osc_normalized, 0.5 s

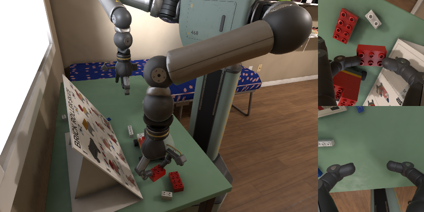R 383 -250 135, 1 -1 -100, -55 -84 0, 49, tips 0 -34 130, 23 102 129, 0 32 131, -23 101 130. L 608 124 71, -3 0 -100, 97 -22 -3, 33, tips 0 27 129, 23 -84 143, 0 -24 130, -23 -77 146. Base. Camera 927 355 530, -70 -51 -50, -62 79 5

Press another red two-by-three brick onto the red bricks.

[0.000, 0.000, 0.000, 0.000, 0.000, 0.000, 0.22, 0.000, 0.000, 0.000, 0.000, 0.000, 0.000, 0.000, 0.000, 0.000, 0.000, 0.000, 0.000, -0.032, -0.019, 0.341, 0.000, -0.007, 0.574, 0.71, 0.000, 0.000, 0.000, 0.000, 0.000, 0.000, 0.000, 0.009, -0.004, 0.000, -0.008, -0.007, 0.000, 0.000, 0.000]
